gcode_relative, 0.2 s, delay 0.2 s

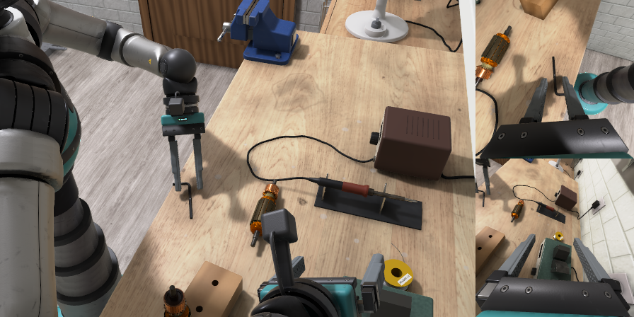R 304 -459 1112, 66 49 -57, 73 -58 36, 80. L 252 -77 903, -19 -59 -79, -95 31 0, 30. Camera 80 -678 1560, 30 66 -69, 91 -43 -1

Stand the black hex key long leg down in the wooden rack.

T2 G91 G1 X0.2 Y-0.4 Z-0.7
